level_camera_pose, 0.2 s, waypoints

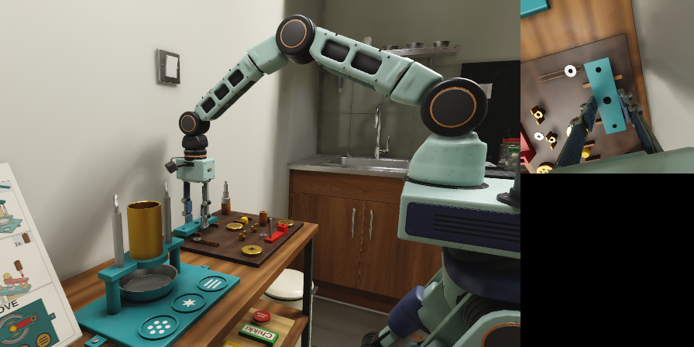R -184 291 888, -1 100 0, -90 -1 43, 43. Base. Camera 339, 0 17 99, 100 -1 0
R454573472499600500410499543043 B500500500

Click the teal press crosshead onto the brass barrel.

R454570471500600500410500543034
